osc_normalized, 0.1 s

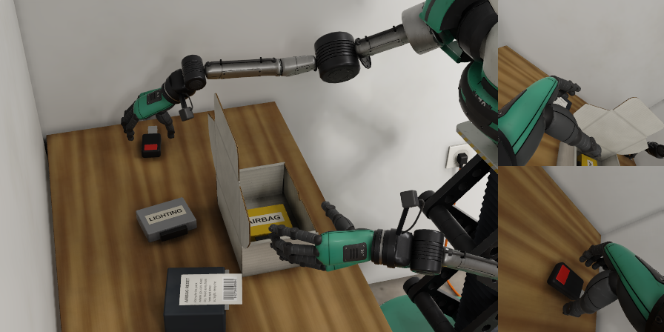R 699 -468 47, -2 -26 -96, 97 -25 5, 80, tips 15 -2 125, 21 93 125, 4 92 125, -12 94 122, -28 97 106. L 555 130 229, 31 -94 -13, -95 -30 -3, 96, tips 15 12 123, 21 -106 124, 4 -106 125, -13 -107 122, -28 -104 102. Base. Camera 969 1063 1133, -25 -75 -61, -94 33 -1

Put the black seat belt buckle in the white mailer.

[0.000, 0.000, -0.043, 0.000, 0.000, 0.000, -0.54, 0.000, 0.000, 0.000, 0.000, -0.010, -0.001, 0.000, -0.008, -0.001, 0.000, 0.000, 0.000, -0.001, -0.008, 0.004, 0.000, 0.000, 0.000, 0.000, 0.000, 0.000, -1.00, 0.000, 0.000, 0.000, 0.000, 0.000, 0.000, 0.000, 0.000, 0.000, 0.000, 0.000, 0.000, 0.000, 0.000, 0.000, 0.000, 0.000, 0.000]
